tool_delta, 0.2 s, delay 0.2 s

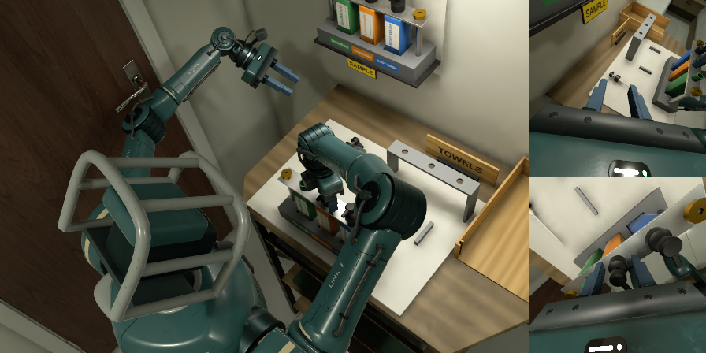R -63 1022 660, 0 100 0, 37 0 -93, 48. L -130 973 990, 75 57 -33, -40 0 -92, 38. Base. Camera 1203, -16 80 58, 98 20 0

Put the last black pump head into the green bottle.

R502502471501501499500 L500500500 B500500500
